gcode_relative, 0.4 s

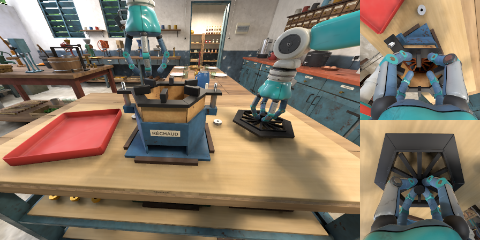R 553 -242 60, -1 0 -100, -98 21 1, 15, tips 0 -16 121, 14 0 121, 0 12 120, -14 0 121. L 514 131 216, 0 1 -100, 96 29 0, 45, tips 0 29 123, 30 0 123, 0 -29 123, -30 0 123. Base. Head 6 32. Camera 167 9 271, 85 9 -53, 10 -100 0

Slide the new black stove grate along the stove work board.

T1 G91 G1 X6.5 Y0.6 Z-21.6 A-0.3 B0.0 C0.0 S0.0
T2 G91 G1 X0.0 Y0.0 Z0.0 A0.0 B0.0 C0.0 S45.0
